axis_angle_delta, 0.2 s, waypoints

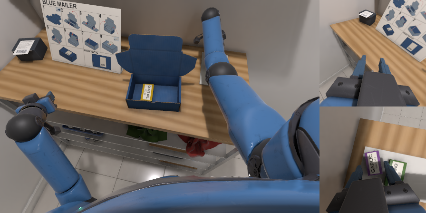R 694 -505 60, -3 -46 -89, -100 6 0, 65. L 539 328 139, 84 18 -50, 21 -98 0, 40. Base. Camera 96 -17 638, 50 -13 -85, -25 -97 0

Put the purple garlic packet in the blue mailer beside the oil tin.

right position: 0.0 -1.1 -2.3; rotation: 0.31 -0.87 0.39 0.1
left position: 0.0 0.0 0.0
base: 0.0 0.0 0.0
